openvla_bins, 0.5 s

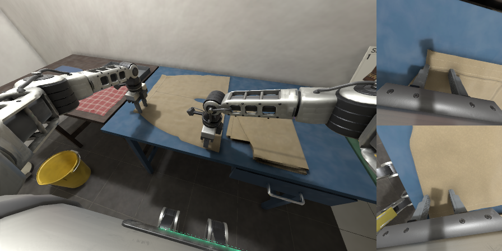R 83 64 551, 0 64 77, 29 -73 61, 46. L -249 -97 687, 0 64 77, 29 -73 61, 45. Base. Head 12 50. Camera 1256, 0 -65 -76

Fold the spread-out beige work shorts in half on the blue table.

128 125 125 127 128 128 94 128 125 125 127 128 128 96 128 128 128 128 128
